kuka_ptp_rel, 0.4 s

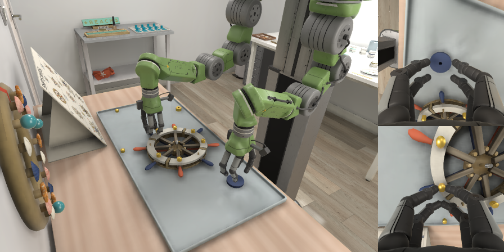R joints -13 7 62 41 126 141 49, 559 -89 61, 0 0 -100, 0 100 0, 10, tips 18 -11 146, 18 15 146, -18 5 145, -18 -5 146. L joints 9 -39 87 65 121 147 -54, 415 248 54, 0 -1 -100, 97 24 0, 42, tips 19 29 147, 18 -29 147, -18 -29 147, -18 29 147. Torso joints 656. Base. Camera 881 723 630, -43 -72 -54, -87 50 3

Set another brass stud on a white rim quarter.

R: PTP_REL {A1 -0.01, A2 0.01, A3 -1.49, A4 0.76, A5 1.03, A6 -1.40, A7 1.04}
R: GRIP(0.0)
L: GRIP(41.9)
